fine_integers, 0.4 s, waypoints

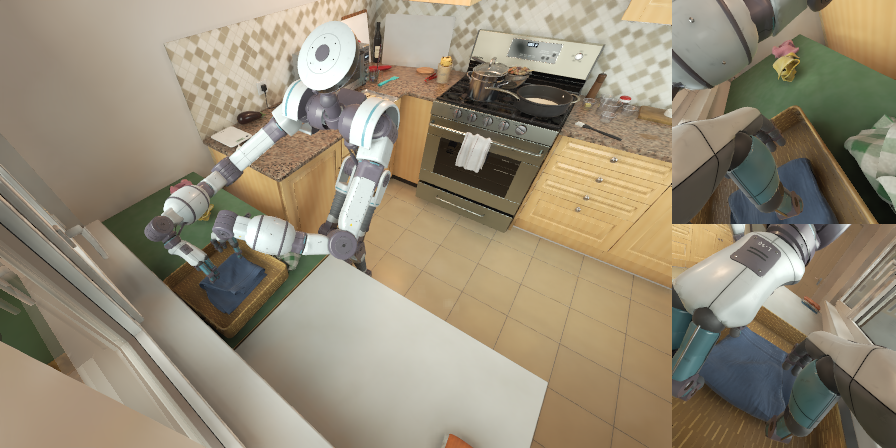R 818 -136 843, -1 12 -99, -8 99 12, 87, tips 21 4 153, 30 112 155, 6 111 155. L 684 -148 844, -1 10 -99, -9 99 10, 87, tips 21 -4 153, 30 -112 155, 6 -112 155. Base. Camera 1048 775 1859, -54 -45 -71, -61 79 -4
81834,-13609,84271,1333,-31252,-1878,8711,2125,406,15324,2990,11176,15473,555,11140,15454,68370,-14751,84378,1474,-31326,-1626,8688,2122,-439,15316,2989,-11184,15477,560,-11151,15468,0,0,0

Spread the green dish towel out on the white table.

81598,-12194,99733,1434,-31544,41,8753,2119,426,15324,2984,11187,15470,557,11154,15475,67983,-13384,99627,1484,-31535,307,8717,2099,-438,15310,3014,-11129,15455,554,-11172,15470,1,2,1
